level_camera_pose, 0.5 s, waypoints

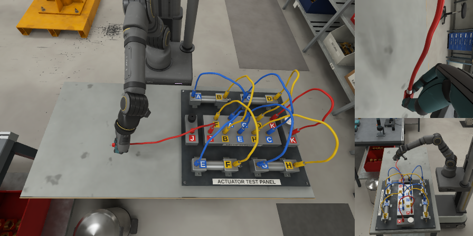R -194 597 182, -61 77 18, 11 30 -95, 2, tips 13 29 104, 13 50 105, 5 37 56. Base. Camera 1482, 5 89 44, 100 -5 0
R452649295439577518511530405002t500500500i500500500m500500500 B500500500

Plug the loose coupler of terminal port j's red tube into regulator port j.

R452647295439577518511531405000t501513496i502488496m500501497
